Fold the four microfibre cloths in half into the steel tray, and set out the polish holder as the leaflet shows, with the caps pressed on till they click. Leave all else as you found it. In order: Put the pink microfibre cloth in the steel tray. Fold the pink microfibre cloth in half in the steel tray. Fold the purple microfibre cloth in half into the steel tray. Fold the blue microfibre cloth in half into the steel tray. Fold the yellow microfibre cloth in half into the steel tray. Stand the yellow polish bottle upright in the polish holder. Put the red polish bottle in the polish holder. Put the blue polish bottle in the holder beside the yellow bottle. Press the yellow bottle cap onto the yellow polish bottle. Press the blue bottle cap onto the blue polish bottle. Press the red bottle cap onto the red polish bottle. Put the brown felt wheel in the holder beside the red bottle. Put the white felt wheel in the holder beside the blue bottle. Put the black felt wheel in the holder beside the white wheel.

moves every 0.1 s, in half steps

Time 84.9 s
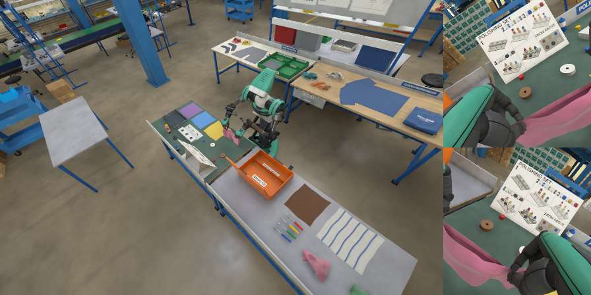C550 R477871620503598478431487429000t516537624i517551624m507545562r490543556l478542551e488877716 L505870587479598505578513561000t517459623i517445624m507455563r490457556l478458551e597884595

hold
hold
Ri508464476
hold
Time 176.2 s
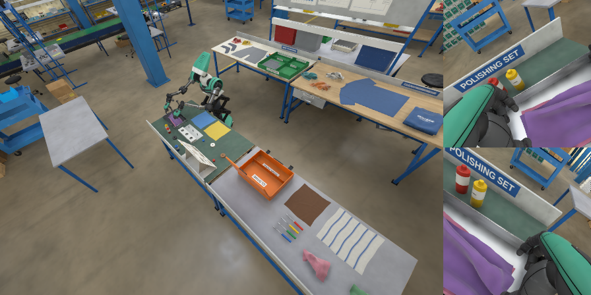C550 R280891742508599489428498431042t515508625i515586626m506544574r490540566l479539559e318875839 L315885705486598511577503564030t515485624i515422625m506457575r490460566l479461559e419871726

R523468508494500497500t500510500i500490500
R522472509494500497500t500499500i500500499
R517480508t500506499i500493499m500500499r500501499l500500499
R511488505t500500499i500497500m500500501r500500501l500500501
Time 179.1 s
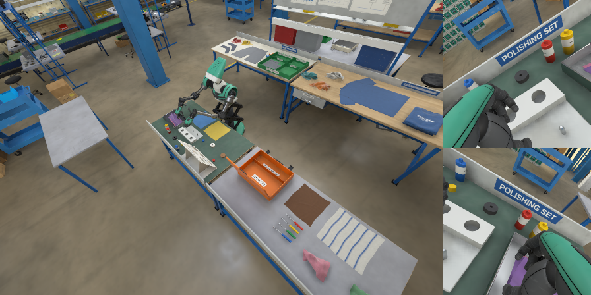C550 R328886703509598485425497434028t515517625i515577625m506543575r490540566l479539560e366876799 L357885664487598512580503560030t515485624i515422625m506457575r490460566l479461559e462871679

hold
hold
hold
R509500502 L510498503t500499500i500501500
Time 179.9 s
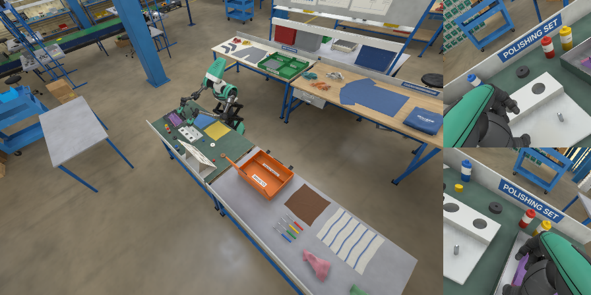C550 R335886704509598485425497434028t515517625i515577625m506543575r490540566l479539560e367879801 L365885665487598511580504560021t515478624i515427625m506457573r490460565l479461559e469875678

R558500518501498498500 L564500521m500500501r500500501l500500501
R557502520 L563502522
R556502521 L559502524501500498500
R554502523 L556502527
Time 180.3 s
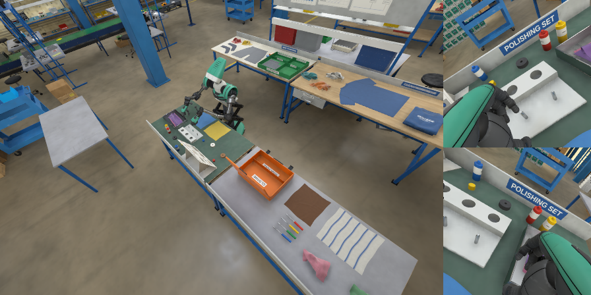C550 R347886708510598485425497434028t515517625i515577625m506543575r490540566l479539560e370882805 L378885670487598512580503560028t515483624i515424625m506457574r490460566l478461560e480879677

R552502526 L555502528
R549504529501500498500 L552504529501498498500
R548504530 L549504532
R547504535 L547506535501500498500
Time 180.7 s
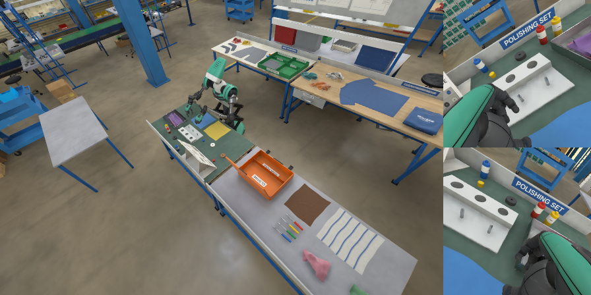C550 R358887714510598485425498434028t515517625i515577625m506543575r490540566l479539560e372886810 L390886677487598512579503561028t515483624i515424625m506457574r490460566l478461560e489882677

R547506540 L546508539
R549512545501498498500 L546512542503500497500e540504503
R550518546 L546516542
R550524543503500497500 L544522541
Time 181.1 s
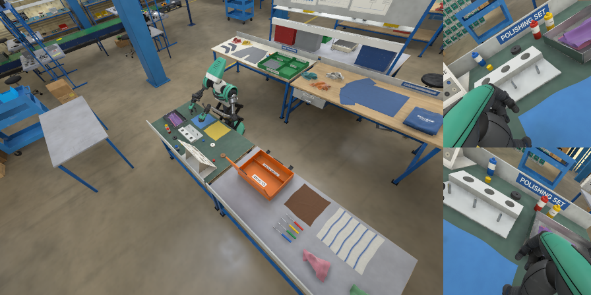C550 R368890723510598485426498433028t515517625i515577625m506543575r490540566l479539560e375889818 L400889685488598513579501561028t515483624i515424625m506457574r490460566l478461560e498883678

R546528539 L540528537
R536530531e512506542 L533532529
R529534525 L527536523500502497500
R520544517 L520544517
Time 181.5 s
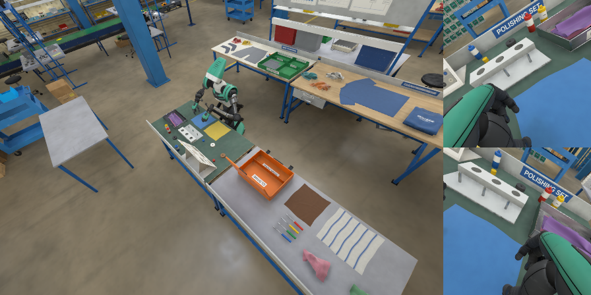C550 R377896731511598486425499434028t515517625i515577625m506543575r490540566l479539560e379891828 L407895692489598513579501561028t515483624i515424625m506457574r490460566l478461560e507885681

R514550512 L514550512501500498500
R508542507 L509542508
R505530504 L505528504
L500514500
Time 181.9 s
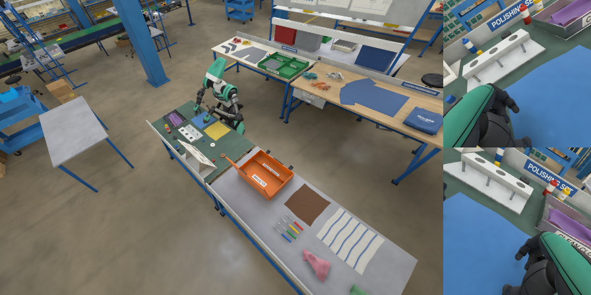C550 R379905732511598486425499433028t515517625i515577625m506543575r490540566l479539560e382892834 L409904694489598514579500561028t515483624i515424625m506457574r490460566l478461560e513886684

R499506502 L500506500
hold
hold
L500500500
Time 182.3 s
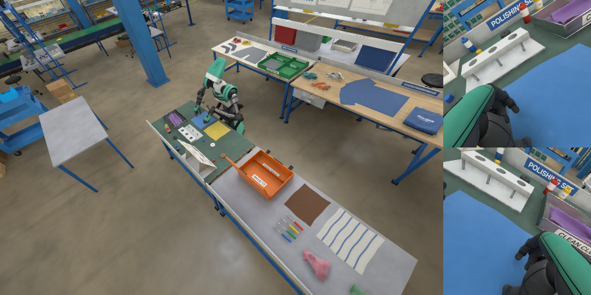C550 R379906733511598487425500433028t515517625i515577625m506543575r490540566l479539560e382892834 L409905694489598514579500561028t515483624i515424625m506457574r490460566l478461560e513886684

R503506500 L498506499
R503514500 L497514500
R503516500 L497518500
R500514500 L499516502
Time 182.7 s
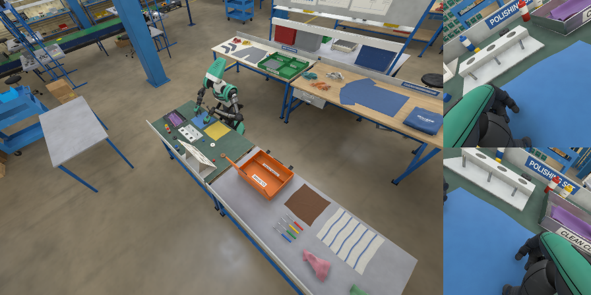C550 R379908732511598486425499433028t515517625i515577625m506543575r490540566l479539560e383892835 L409908694489598514579500561028t515483624i515424625m506457574r490460566l478461560e513887684

R501512498 L500510500
R501512498 L500510500
R500510500 L500508500
R500508500
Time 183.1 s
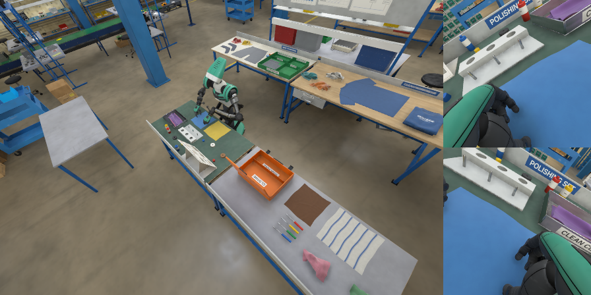C550 R379909733512598487425500433028t515517624i515577625m506543575r490540566l479539560e383892835 L409908694489598514579500561027t515482624i515424625m506457574r490460566l478461560e513887685

L498506499
R500506500 Lt500501501
hold
L500506500i499499501
Rt499500500
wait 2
Li500500499
L500506500
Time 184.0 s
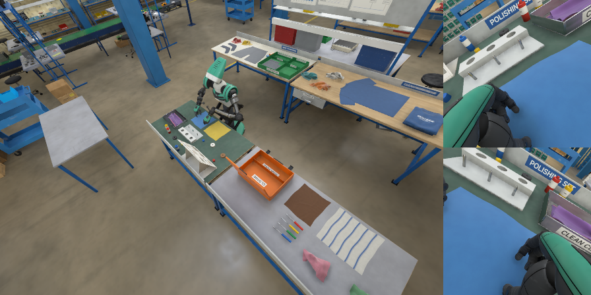C550 R379909733512598487425500433028t515517624i515577625m506543575r490540566l479539560e383892835 L409908694489598514579500561027t515482625i515424626m506457574r490460566l478461560e513887684

R498506499501500498500t500503500i500497500 Lt500497500i500504500
Rt500505500i500495500 Lt500495500
Li500504500
R502506501t500504500i500495500 L498504499500500500500t500494500i500506500
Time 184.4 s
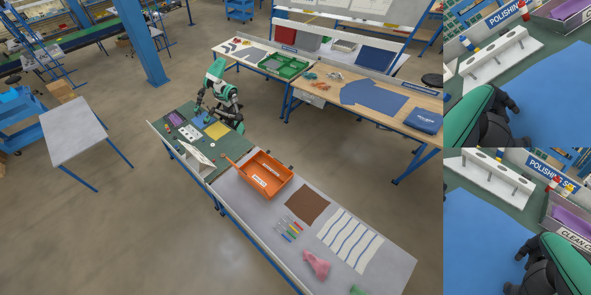C550 R379909732512598487425500433023t515521624i515575626m506543575r490540566l479539560e383892835 L409908694489598514579500561026t515482625i515426626m506457574r490460566l478461560e513887684

Rt500504500i500494500 Li500506500
Rt500504500 Lt500498500i500506500
Rt500505500i500499500 Li500507499
R502508501t500505500 Li500507499
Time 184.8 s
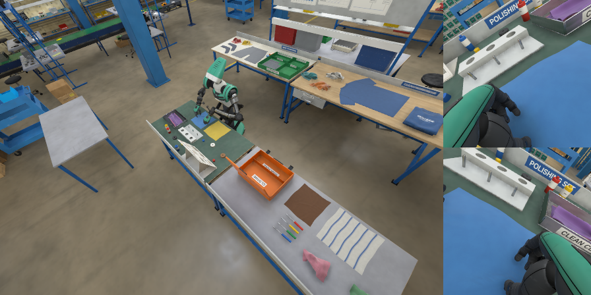C550 R379909732512598486425500433020t516524625i515575626m506543575r490540566l479539560e383892835 L409907694490598514579499561023t515482625i515431626m506457574r490460566l478461560e513887684

Rt500505500 L500506500i500506499
Rt499506500 Li500505500
Rt499506499
Rt499507499 Li500504500
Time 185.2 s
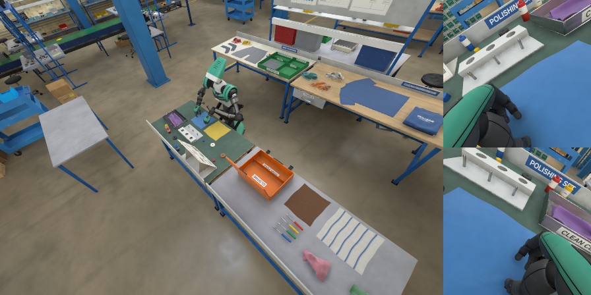C550 R379908733512598487425500433019t515526625i515577626m506543575r490540566l479539560e383892835 L409908694490598514579499561019t515481625i515438625m506457574r490460566l478461560e513887684

R498506499 Li501505500
hold
Rt500504500 Li500504500
Rt500504500 Li500505500
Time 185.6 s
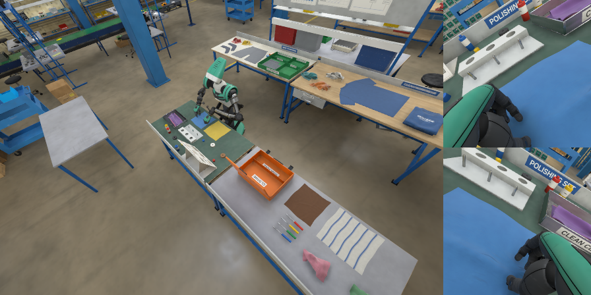C550 R379909732512598487425500433013t515532624i515576626m506543575r490540566l479539560e383892835 L409908694490598514579499561017t515482625i516443625m506457574r490460566l478461560e513887684

R500508500t500504500 L500504497
R500508500t500505500 Li501505500
Rt500502499i500496499m500500499 L498506499i501505499
Rt501509497i501488498m500500498r500500498l500500498 Li501505499
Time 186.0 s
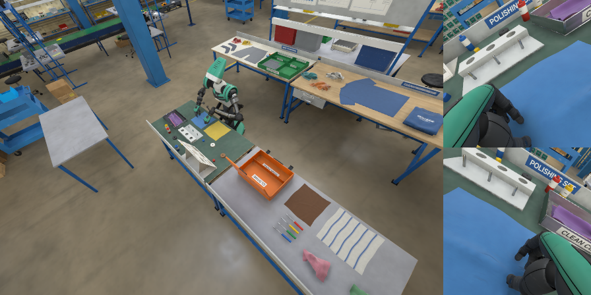C550 R379908733512598487425500433011t515534625i515576626m506543575r490540566l479539560e383892835 L409908694490598514579500561014t515482625i517448626m506457574r490460566l478461560e513887684

R498506499t502517494i502481496m500500497r500500497l501500497 Li500505499
Rt502521492i502479495m500500497r500500497
R500506500m500500497r500500497l501501497 Lt500491499i500501500
Rt500507497i501493498m500500497r500500497 Lt501481497i501508497m500500498r500500498l501500498
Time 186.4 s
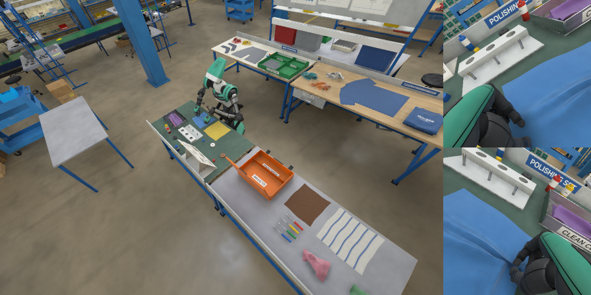C550 R379909732512598487425500433000t516545621i516561623m506543571r490540563l479539557e383892835 L409908694490598515579499561012t515482625i517454624m506457574r490460566l478461560e513887684

R500504500t500509497i501491498m500500497r500500497l501500498 Lt502473494i503515493m500500497r500500497l501500497
R501506498t501510496i502490497m500500497r500500497l500500498 L500504497t502472493i503517491r500500497
Rt501511496m500500497l500500498 Lt502480494i503513493m501500497r500500497l501500497
Ri502489497m500500497r500501497l500500498 L498504499t500500501i499493503m500500503r500500503l500500502
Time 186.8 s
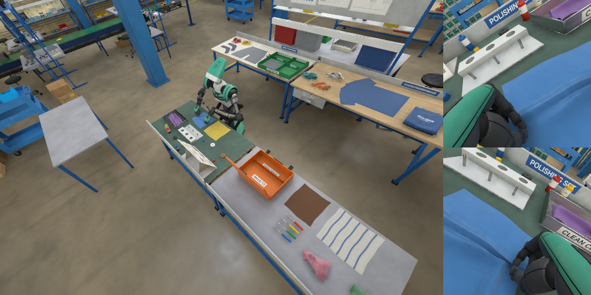C550 R379909732512598487425500433000t517546621i517561623m506544567r490540560l479540554e383892835 L409908694490598514579499561000t515469624i519460621m506457571r490460563l479461557e514887685

R500508500m500500497l500501498 Lt500497500i499497501m500500503r500500503
Ri501488496m500500497l500501498 L498506499t501488497i501505497m500500501r500499501l500500501
R500506500t500511495m500501498r500501499 Lt502481494i503515492m500500497r500500497l500500497
Rl500501499 Lt502479493i503515492r500500497l501500497
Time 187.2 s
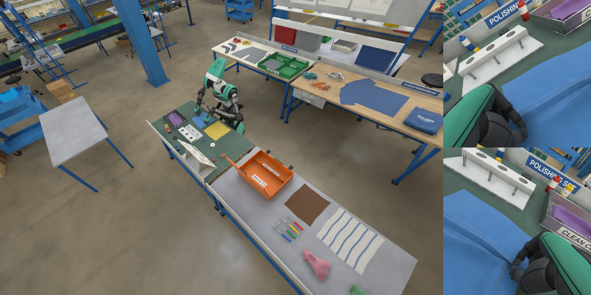C550 R379909732512598487425500433000t517546621i517561624m506544563r490541557l478541552e383892835 L409908694490598514579500561000t515468624i518459622m506457572r490460564l479461558e513887685

Rm500501499r499501499 Li503513493m500500497r500500497l501499497
Rr499501499 Lm500500497r500500497l501499498
L498506496m500500497l500500498
Rr500502499 L498504496m500500497r500500497l500500498
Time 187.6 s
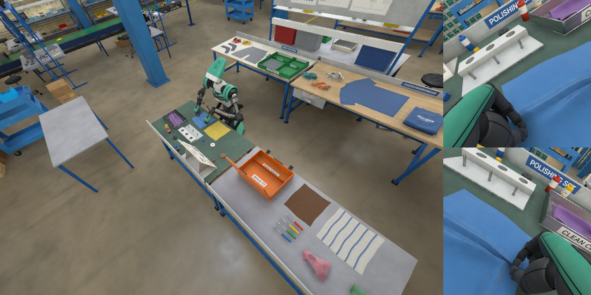C550 R379909732512598487425500433000t516546621i516561624m506545563r490542556l478542551e383892835 L409908694490598514579499561000t515468624i519460622m506457568r490460560l479460554e513887685

L498500496m500500497l500500498
L498492496t502480494
L497486497t502489497i500501499m500500501r500500501l500500501
L500484500t502504500i498481504m500500506r500501503l500500503
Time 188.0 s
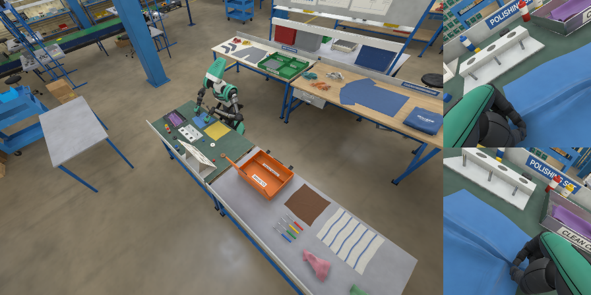C550 R379909732512598487425500433000t516546621i516561624m506545563r490543556l478542551e383892835 L409906693490598514579500561000t513466624i518458622m506457566r490460559l479460553e513887684

L500488500501500498500t502515501i497471504m500499507r500500506l500501503
L500492500t501517501i497470502m500500506l500501506
L497496500501500498500i499480500m500500502
L497498500501500498500m500500502r500500502l500499503
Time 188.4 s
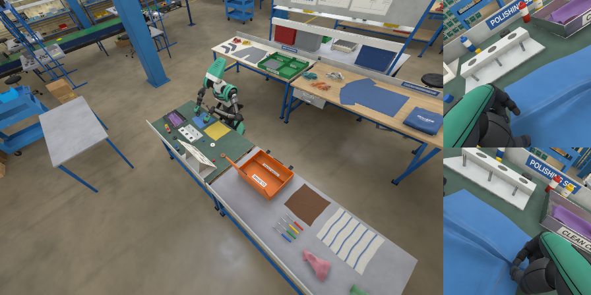C550 R379909732512598487425500433000t516546621i516561624m506545563r490543556l478542551e383892835 L409904694490598515579499561025t515481625i515427625m506457573r491460564l479462559e512887684

L498502499i500497500l500499501
hold
L500504500
L500504500
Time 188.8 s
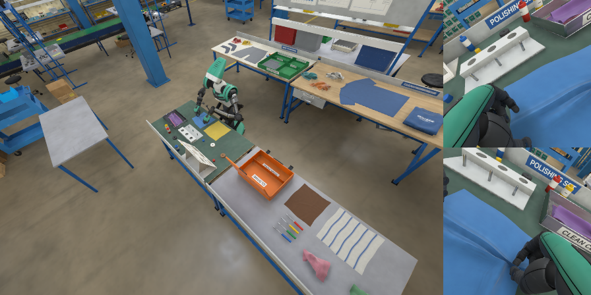C550 R379909732512598487425500433000t516546621i516561624m506545563r490543556l478542551e383892835 L409905694491598515579498561028t515483624i515423625m506456574r491460565l478461560e511887684

L498506499
L497506497
L498506499
L498506499
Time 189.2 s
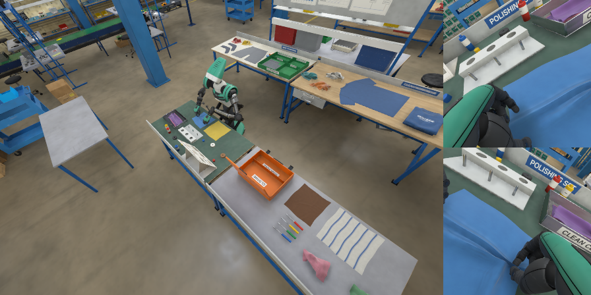C550 R379909732512598487425500433000t516546621i516561624m506545563r490543556l478542551e383892835 L408906693491598515579498561028t515483624i515423625m506456574r491460566l478461560e512887684

hold
hold
L500500500
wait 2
L500506500
L500512500
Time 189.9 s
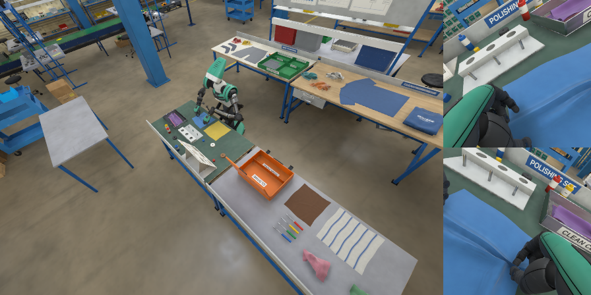C550 R379909732512598487425500433000t516546621i516561624m506545563r490543556l478542551e383892835 L408907693491598515579498561028t515483624i515423625m506456574r491460566l478461560e512887684

L499514502
L499514502
Li500499500
L500510500
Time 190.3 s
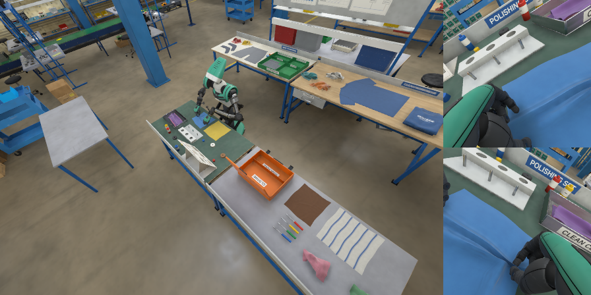C550 R379909732512598487425500433000t516546621i516561624m506545563r490543556l478542551e383892835 L408908693490598515579499561028t515483624i515424625m506456574r491460566l478461560e512887685

L500508500
hold
Li500498501
L500506500
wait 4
L500506500500500500500t500497500i500502500
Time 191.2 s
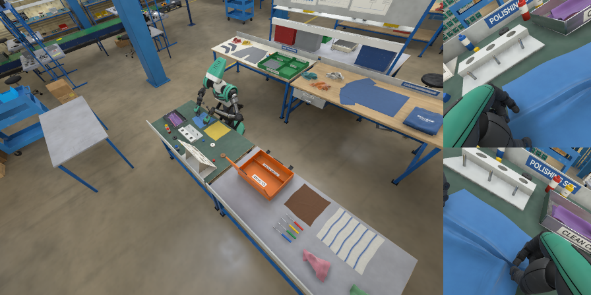C550 R379909732512598487425500433000t516546621i516561624m506545563r490543556l478542551e383892835 L408908693490598515579499561028t515483624i515424626m506456574r491460566l478461560e512887685

Lt500495500i500505500
hold
L500508500t500494500i500506500
Lt500494500i500507500
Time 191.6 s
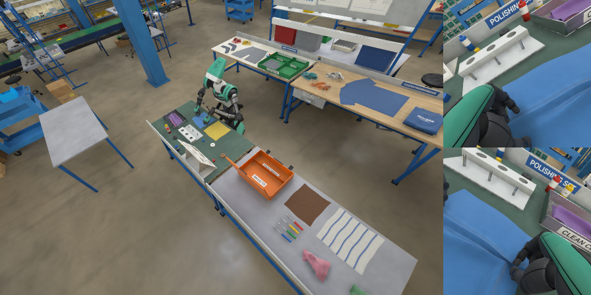C550 R379909732512598487425500433000t516546621i516561624m506545563r490543556l478542551e383892835 L408908693489598514579500561026t515482625i515425626m506456574r491460566l478461560e513887685

hold
L500506500t500494499i500503499
Lt500494499i500502499
L502508501t500494500
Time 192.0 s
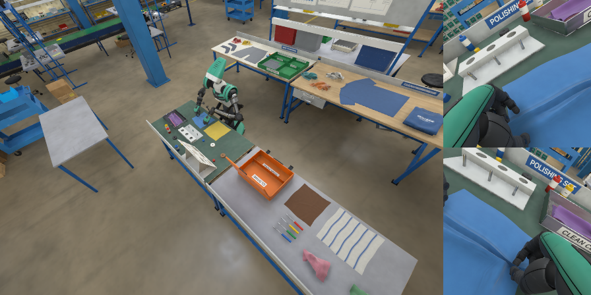C550 R379909732512598487425500433000t516546621i516561624m506545563r490543556l478542551e383892835 L408908693489598514579500561021t515477624i515425626m506456574r491460566l478461560e513887685

Lt500496500
Lt500495500i500502500
Lt500495500
Lt500494500
Lt500498499
L498506499t500490497i501510498m500500499l500500499
